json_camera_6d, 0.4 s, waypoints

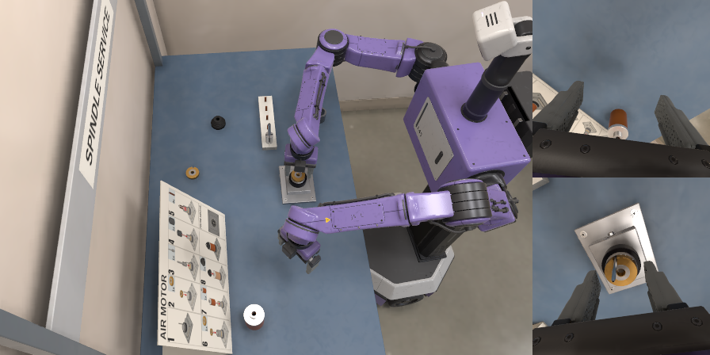R 102 -18 1447, 0 47 88, 99 10 -5, 58. L 81 201 1209, -1 47 88, 66 66 -35, 94. Base. Camera 1354, 0 -47 -88
{"right": {"position": [0.102, -0.018, 1.447], "rotation": [0.112, -0.875, 0.471, 0.994, 0.100, -0.050], "gripper": 0.058}, "left": {"position": [0.081, 0.201, 1.209], "rotation": [0.747, -0.584, 0.319, 0.665, 0.660, -0.350], "gripper": 0.094}, "base": [0.000, 0.000, 0.000]}

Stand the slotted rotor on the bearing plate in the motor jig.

{"right": {"position": [0.089, -0.076, 1.413], "rotation": [0.121, -0.874, 0.470, 0.993, 0.108, -0.054], "gripper": 0.034}, "left": {"position": [0.082, 0.201, 1.209], "rotation": [0.747, -0.584, 0.319, 0.665, 0.660, -0.350], "gripper": 0.094}, "base": [0.000, 0.000, -0.001]}
